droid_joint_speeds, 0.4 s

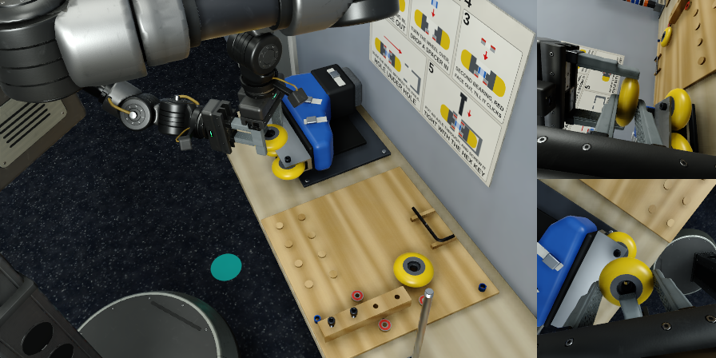R joints 83 41 -115 117 -65 -18 65, 411 -281 892, 0 0 -100, -99 -13 0, 70. L joints 42 -5 -109 59 26 18 -36, 410 -263 886, 13 -99 0, 0 0 -100, 24. Torso joints 839. Camera -185 -747 1605, 52 43 -74, 51 -85 -13

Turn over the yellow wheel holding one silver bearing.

[0.00, 0.00, 0.00, 0.00, 0.00, 0.00, 0.00, 0.45, 0.00, 0.00, 0.00, 0.00, 0.00, -0.01, 0.00, 0.58, 0.000]
